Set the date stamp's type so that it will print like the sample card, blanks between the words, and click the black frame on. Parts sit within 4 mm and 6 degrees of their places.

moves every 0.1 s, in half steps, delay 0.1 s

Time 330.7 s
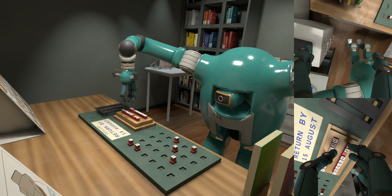C517 R479568465502600504530496595024t500479646i512520647m488520647e489506537 L618514370500600499423500564126t500575645i512426647m488426647e683491360

R465500531498446501500
R465500531498450501500
R465500531498450499500e509520524
R465502531498450499500e510518522
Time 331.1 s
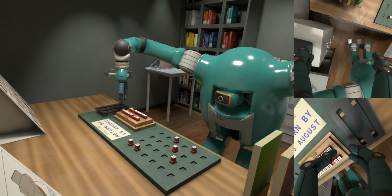C517 R471568472501600503492498600024t500479646i512520647m488520647e491509542 L618514370500600499423500564126t500575645i512426647m488426647e683491360

R465502529498452501500e509514518
R465502531498456501500e511510518
R468502528498458501500e511508518
R472504527498460501500e508508512
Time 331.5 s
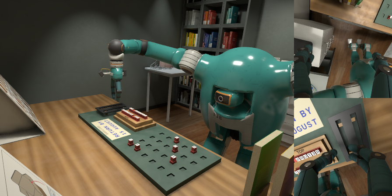C517 R464569479500600501459499591024t500479646i512520647m488520647e494512546 L618514370500600499423500563126t500575645i512426647m488426647e683492360

R477504521498462501500
R482506516500466500500
R488506510500476500500
hold
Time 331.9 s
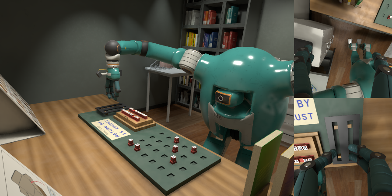C517 R460570483500600500438500578024t500479646i512520647m488520647e495512548 L618514370500600499423500564126t500575645i512426647m488426647e683491360

hold
hold
R500504500t500492500i500508500m500508500
R500508500t500484500i500517500m500516500
R501512502t500477500i500524500m500523500
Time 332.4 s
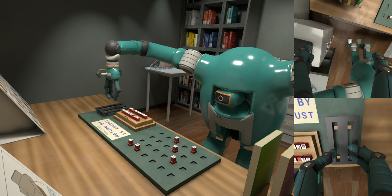C517 R459571483500600500437500578031t500475646i512523647m488523647e495512548 L618514370500600499423500564126t500575645i512426647m488426647e683491360

R501516502t500474500i500527500m500527500
R501524502t500473500i500527500m500528500
R501528502t500481499i500519499
R501532502
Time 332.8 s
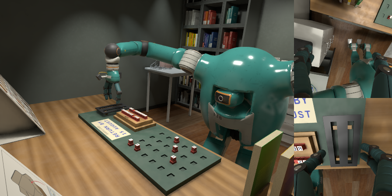C517 R460575483500600500437500578093t500444647i512554648m488555647e495512548 L618514370500600499423500564126t500575645i512426647m488426647e683491360

R500534500
R500530500
R500524500
R500520500
